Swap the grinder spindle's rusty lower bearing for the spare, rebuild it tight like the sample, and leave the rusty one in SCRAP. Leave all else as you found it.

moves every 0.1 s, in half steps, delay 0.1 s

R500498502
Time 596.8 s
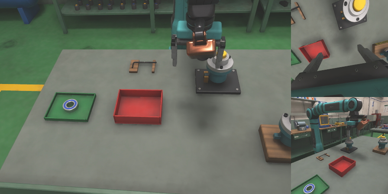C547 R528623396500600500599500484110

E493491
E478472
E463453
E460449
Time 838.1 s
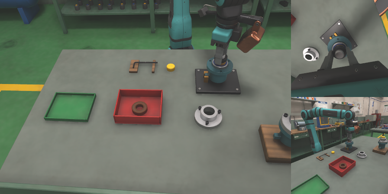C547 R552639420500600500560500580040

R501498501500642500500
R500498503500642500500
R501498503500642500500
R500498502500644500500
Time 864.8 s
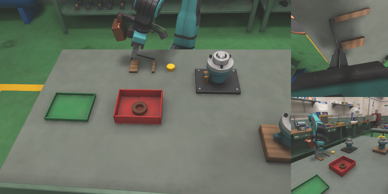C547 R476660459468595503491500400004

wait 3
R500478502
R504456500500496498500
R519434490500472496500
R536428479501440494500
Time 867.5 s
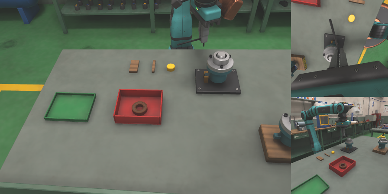C547 R539624427503600501464500593004

R522526490497460501500
R510524497
R504516501
R502506501500498500500
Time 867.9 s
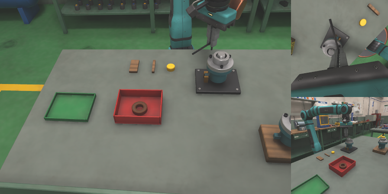C547 R544627425501600500436500577004

hold
hold
hold
hold
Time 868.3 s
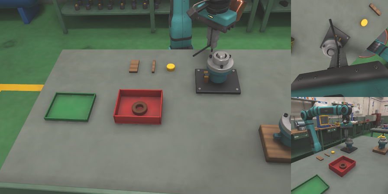C547 R545628425501600501436500576004

R499512502
R497524500
R497528500
R499524502
hold
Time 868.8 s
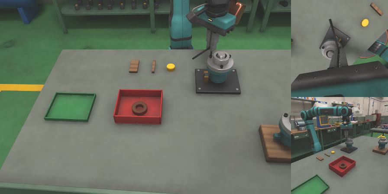C547 R544632424501600501436500577004

hold
hold
R499500504500546500500
R499500504500590500500
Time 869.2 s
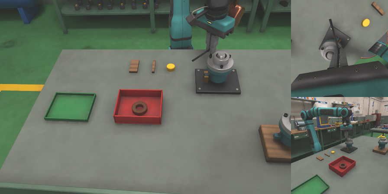C547 R544633424501600500436500577004

R498500506500626500500
R499500506500636500500
R500500506500638500500
R501500506500638500500
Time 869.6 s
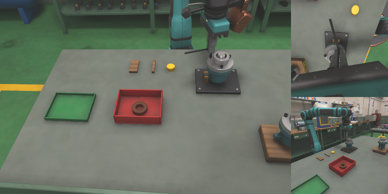C547 R544633425501600500500500600004

R501500508500638500500
R502500508500638500500
R503500505500638500500
R504498505500638500500
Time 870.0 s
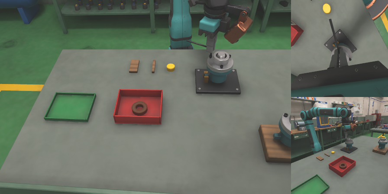C547 R544633426501600500572500569004

R505498504500638500500
R504500504499638502500
R505500503499638502500
R504500502500638500500
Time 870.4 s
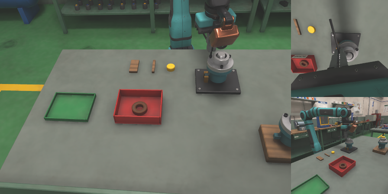C547 R545633426500600499600500495004

R504500499500638500500
R504500499500638500500
R503498498500638500500
R501500499500638500500
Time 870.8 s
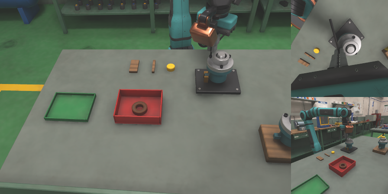C547 R546633426500600500573500432004

R501500498500638500500
R501500498500638500500
R500500498500638500500
R498500498500638500500
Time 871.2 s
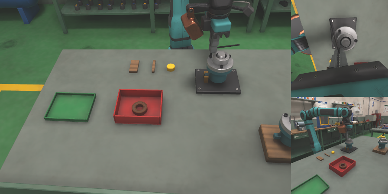C547 R546633425499600500501500400004

R498500498500638500500
R497500499500640500500
R496498498500636500500
R497492500500594500500
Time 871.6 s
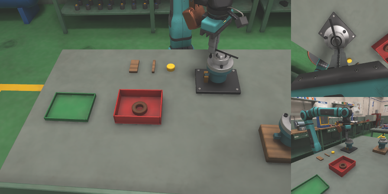C547 R546633425499600500428500430004

R499484502501538498500
R501482503500466500500
R503486503500410500500
R503494504500374500500
